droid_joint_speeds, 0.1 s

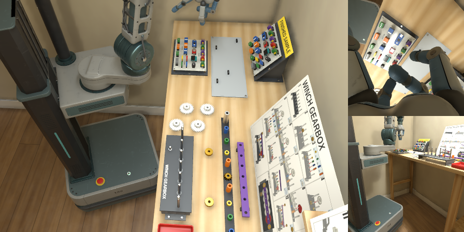R joints 22 -44 6 95 -1 79 55, 538 75 963, 0 0 -100, 85 -53 0, 84, tips 0 -126 136, 24 0 157, 0 -23 110, -24 0 157. Torso joints 477. Base. Camera 113 -912 1725, 17 57 -81, 96 -29 -1

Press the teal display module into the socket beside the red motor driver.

[-0.22, 0.18, 0.27, -0.35, -0.03, 0.10, 0.29, 0.47, 0.000, 0.000, 0.000, 0.000, 0.000, 0.000, 0.000, 0.000, 0.000, 0.000, 0.000, 0.000, 0.000, 0.000, 0.000, 0.00]
